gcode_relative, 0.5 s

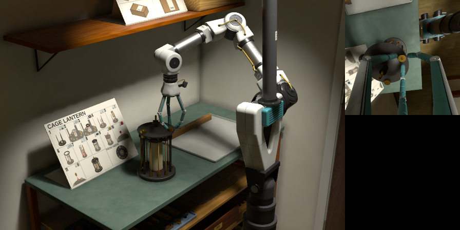R 427 62 248, 0 -1 -100, -75 67 0, 34, tips 0 -24 199, 20 11 199, -20 13 200. Base. Camera -777 1592 1108, 57 -73 -38, -79 -61 0

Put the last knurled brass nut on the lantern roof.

G91 G1 X-15.9 Y-108.0 Z-14.4 A0.2 B-0.2 C28.1 S34.8
M100 (base) 0.1 0.3 0.0
